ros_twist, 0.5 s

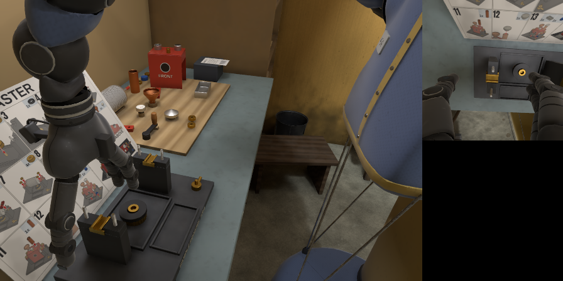R 651 372 931, -1 0 -100, -9 -100 0, 147, tips 0 -84 179, 15 85 179, -15 86 179. Camera 420 673 1293, 13 -83 -55, -98 -18 3

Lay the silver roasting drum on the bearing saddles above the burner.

twist: {linear: {x: 0.002, y: -0.003, z: 0.049}, angular: {x: 0.00, y: 0.00, z: -0.02}}
gripper: {position: 0.140}
thumb: {thumb_x: 0.000, thumb_y: 0.019, thumb_z: -0.001}
index: {index_x: 0.000, index_y: -0.021, index_z: 0.000}
middle: {middle_x: 0.000, middle_y: -0.023, middle_z: -0.001}
